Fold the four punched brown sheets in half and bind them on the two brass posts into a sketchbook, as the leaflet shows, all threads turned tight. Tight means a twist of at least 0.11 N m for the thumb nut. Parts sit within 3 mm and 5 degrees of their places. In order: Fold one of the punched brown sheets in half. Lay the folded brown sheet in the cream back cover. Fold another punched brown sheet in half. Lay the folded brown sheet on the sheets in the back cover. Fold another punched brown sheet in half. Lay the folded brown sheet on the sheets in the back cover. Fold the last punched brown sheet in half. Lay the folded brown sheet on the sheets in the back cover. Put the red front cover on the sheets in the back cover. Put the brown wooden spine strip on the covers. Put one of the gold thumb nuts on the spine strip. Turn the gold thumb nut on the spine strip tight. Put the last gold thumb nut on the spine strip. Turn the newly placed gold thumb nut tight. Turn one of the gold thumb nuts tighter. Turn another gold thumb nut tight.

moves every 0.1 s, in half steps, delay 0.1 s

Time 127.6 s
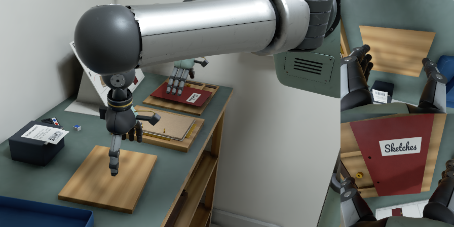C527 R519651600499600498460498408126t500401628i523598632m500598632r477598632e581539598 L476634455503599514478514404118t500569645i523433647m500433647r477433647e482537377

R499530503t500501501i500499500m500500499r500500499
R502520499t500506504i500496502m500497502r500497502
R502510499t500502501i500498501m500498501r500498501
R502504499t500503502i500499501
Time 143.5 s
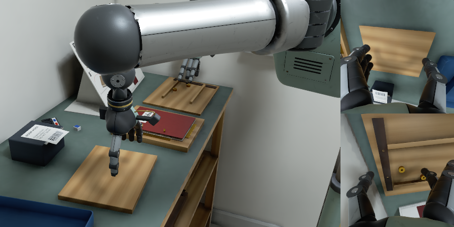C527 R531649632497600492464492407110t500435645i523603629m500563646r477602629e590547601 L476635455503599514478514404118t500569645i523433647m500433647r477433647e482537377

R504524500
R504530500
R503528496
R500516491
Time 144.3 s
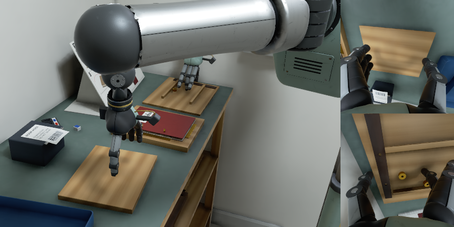C527 R530656629497600492464492407111t500434645i523603629m500563646r477602629e589550600 L476635455503599514478514404118t500569645i523433647m500433647r477433647e482537377

R495496482
R499490489t500503500
R502484499t500503500
R504474503
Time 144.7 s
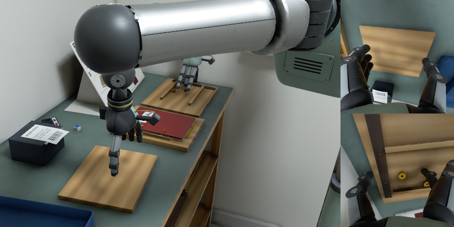C527 R529655627497600492464492407110t500435645i523603629m500563646r477602629e589550600 L476635455503599514478514404118t500569645i523433647m500433647r477433647e482537377

R503470501t500500501
R503478501t500499500
hold
hold
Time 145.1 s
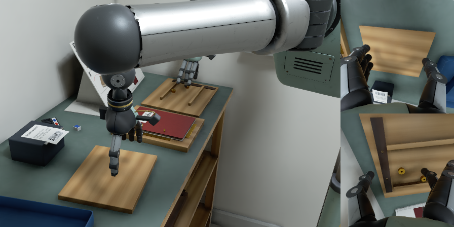C527 R529651628497600492464492407109t500436645i523603629m500563646r477602629e590547601 L476635455503599514478514404118t500569645i523433647m500433647r477433647e482537377

hold
R503500498502500499500t500504500m500496500
R504500500t500507500m500492500
R505498502t500510500m500490500
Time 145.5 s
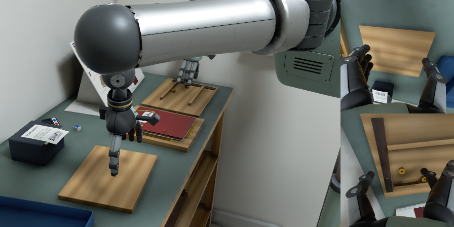C527 R529651628498600493464492407103t500439645i523603629m500559646r477602629e590548601 L476635455503599514478514404118t500569645i523433647m500433647r477433647e482537377

R505498502t500510500m500489500
R504500500t500508500m500489500
R504500500502502499500t500506500m500489496
R505500502t500506500m500489492
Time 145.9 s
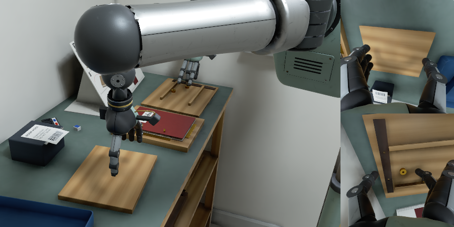C527 R530651628498600493464493407079t500448645i523603629m500545645r477602629e591548601 L476635455503599514478514404118t500569645i523433647m500433647r477433647e482537377

R505498502t500507499m500489488
R504498500503500501500t500508496m500490488
R504498500t500509493m500490492
R505500502t500509490m500490496
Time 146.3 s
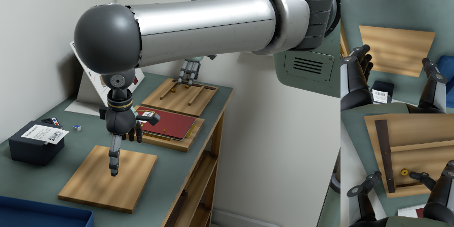C527 R531651629498600495463494407056t500457642i523603629m500531632r477602629e592548601 L476635455503599514478514404118t500569645i523433647m500433647r477433647e482537377

R505500502t500509487m500492499
R505500502502502499500t500510490
Rt500508494
R504498500t500507498
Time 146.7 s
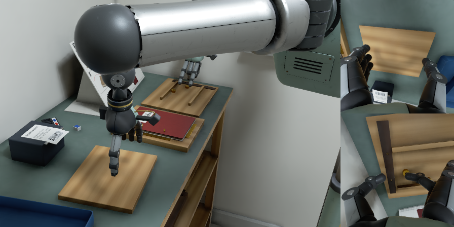C527 R531652629498600495462495407036t500469629i523603629m500523631r477602629e592548601 L476635455503599514478514404118t500569645i523433647m500433647r477433647e482537377

R507498501t500506500
Rt500500501m500498499
R505500502502502499500t500503501m500499500
hold
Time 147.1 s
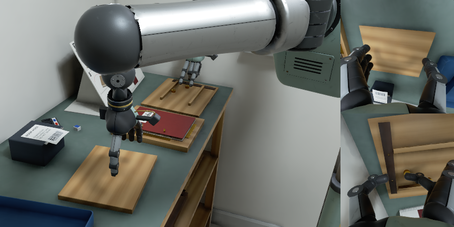C527 R532652630498600496462496408031t500473629i523603629m500522630r477602629e592548601 L476635455503599514478514404118t500569645i523433647m500433647r477433647e482537377

R504500500t500503500m500501500
R505498502
R505498502502500499500
R505498502
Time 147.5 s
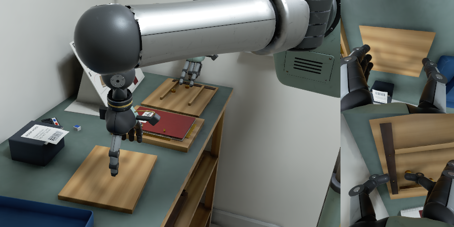C527 R533652631499600497462496408030t500475629i523603629m500523630r477602629e593548601 L476635455503599514478514404118t500569645i523433647m500433647r477433647e482537377

hold
R505500502503502501500
hold
hold
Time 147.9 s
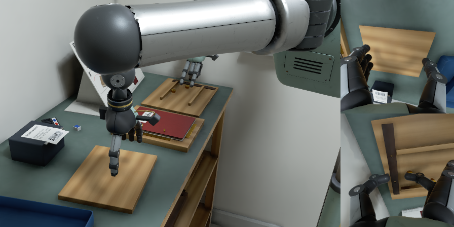C527 R534652631499600498461498408030t500475629i523603629m500523630r477602629e593548602 L476635455503599514478514404118t500569645i523433647m500433647r477433647e482537377

hold
hold
R505520504
R510542510
R509540509e481518490
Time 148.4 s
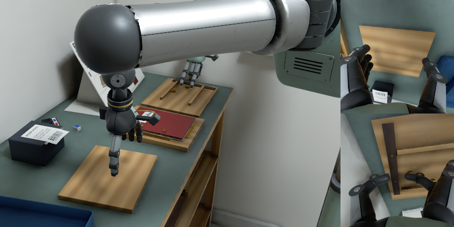C527 R534655632499600498461498408030t500475629i523603629m500523630r477602629e592550601 L476635455503599514478514404118t500569645i523433647m500433647r477433647e482537377

R506522503
R502506499
R502500499500500500500
hold
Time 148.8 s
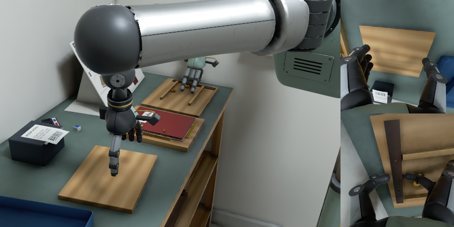C527 R535660633499600498461498408029t500476629i523603629m500523630r477602629e591551600 L476634455503599514478514404118t500569645i523433647m500433647r477433647e482537377

hold
Rm500499500
Rt500504500m500495500
hold
Rm500495500
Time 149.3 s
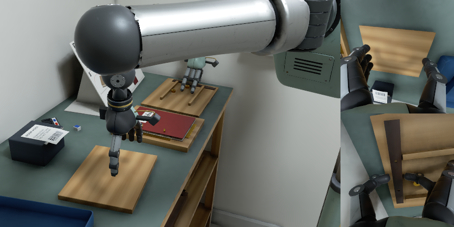C527 R535660633499600498461498408025t500477628i523603629m500520630r477602629e591551600 L476635455503599514478514404118t500569645i523433647m500433647r477433647e482537377

Rt500503500m500495500
Rm500495500
Rt500503500m500495500
Rt500503500m500495500
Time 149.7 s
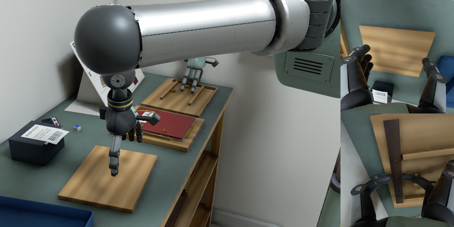C527 R535660633499600498461498408017t500480628i523603629m500515630r477602629e590551600 L476635455503599514478514404118t500569645i523433647m500433647r477433647e482537377

Rt500500499m500499499
Rt500502498i500497502m500496497r500496504
R503500498i500494505m500495497r500494505
R503492498t500503499i500494505r500494505
R503484498i500494505r500494505
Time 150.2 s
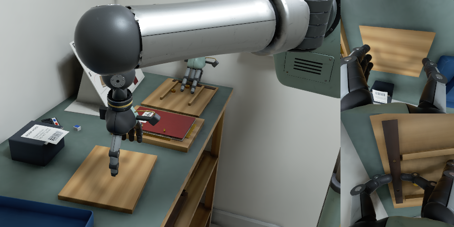C527 R535660633499600498461498408016t500480628i523599633m500514630r477598633e591551600 L476635455503599514478514404118t500569645i523433647m500433647r477433647e482537377

R502478499i500494505r500494505
R502476499i500493505r500493505
R501470497i500496503r500497502
R502468499
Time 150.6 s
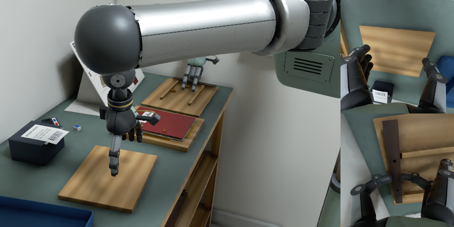C527 R535656633499600498461497408016t500480629i523591638m500514630r477591639e593548602 L476635455503599514478514404118t500569645i523433647m500433647r477433647e482537377

R502478499i500499501r500498501
Ri500499500r500497502
hold
Ri500501499r500497502
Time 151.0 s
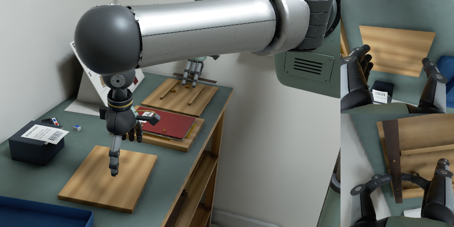C527 R535652633499600498461497408016t500480629i523589640m500514630r477589640e593547602 L476635455503599514478514404118t500569645i523433647m500433647r477433647e482537377

R500496496500496500500
R490488474500484500500
R479478450501468502500
R474480437501450502500
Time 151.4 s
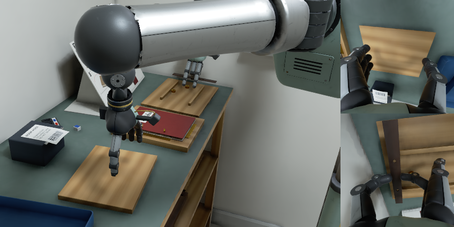C527 R533651629499600497469497405016t500480629i523587641m500514630r477587641e594545602 L476635455503599514478514404118t500569645i523433647m500433647r477433647e482537377

R476488436501438502500
R474494437501432502500
R471494436501432502500
R474494437500434500500e465484490
